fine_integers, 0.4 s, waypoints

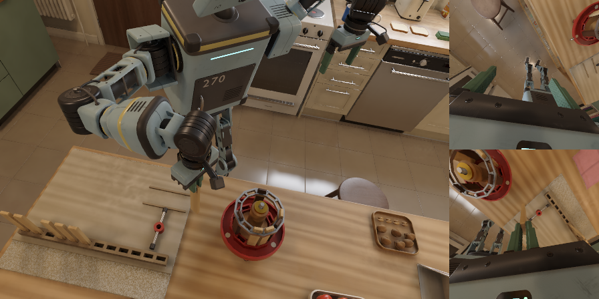R 482 -320 368, 0 0 -100, 34 -94 0, 9. L 352 251 495, 0 0 -100, 0 -100 0, 110. Base. Camera 799 -477 986, -49 36 -79, 50 86 9
48159,-31954,36761,-30939,-5388,76,898,35188,25062,49474,-31407,-20,12,11000,0,0,0

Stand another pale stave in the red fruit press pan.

53309,-19064,41260,-31395,-1212,67,0,35176,25074,49484,-31417,-19,6,11000,2,-5,4
